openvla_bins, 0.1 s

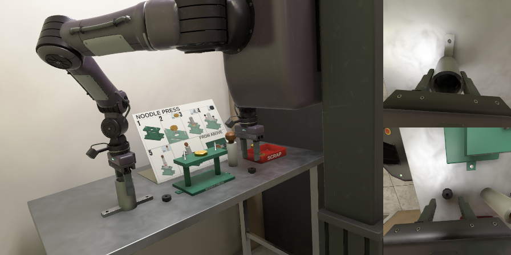R 227 109 1116, 11 97 19, -57 -10 81, 51. L -214 198 946, 11 97 20, -57 -10 81, 58. Base. Camera 421, -11 -97 -20

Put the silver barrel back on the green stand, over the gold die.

128 128 128 128 128 128 117 127 117 126 128 128 128 93 128 128 128
